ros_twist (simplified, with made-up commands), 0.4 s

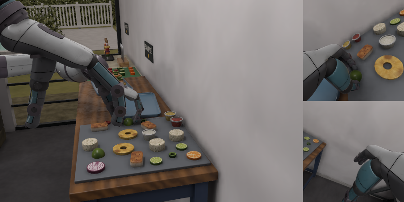R 582 -329 312, 1 0 -100, 100 0 1, 119, tips 21 -14 152, 30 130 154, 6 130 155. L 669 313 34, 0 0 -100, -98 -18 0, 33, tips 21 -29 153, 34 -83 155, 9 -82 154. Camera 679 -805 496, 7 94 -33, 100 -9 -3

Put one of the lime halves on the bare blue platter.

right_twist: {linear: {x: 0.000, y: 0.000, z: 0.000}, angular: {x: 0.00, y: 0.00, z: 0.00}}
right_gripper: {position: 0.119}
right_thumb: {thumb_x: 0.000, thumb_y: 0.000, thumb_z: 0.000}
right_index: {index_x: 0.000, index_y: 0.000, index_z: 0.000}
right_middle: {middle_x: 0.000, middle_y: 0.000, middle_z: 0.000}
left_twist: {linear: {x: 0.000, y: 0.001, z: 0.076}, angular: {x: 0.00, y: 0.00, z: 0.00}}
left_gripper: {position: 0.018}
left_thumb: {thumb_x: 0.000, thumb_y: 0.000, thumb_z: 0.000}
left_index: {index_x: 0.000, index_y: 0.000, index_z: 0.000}
left_middle: {middle_x: 0.000, middle_y: 0.000, middle_z: 0.000}
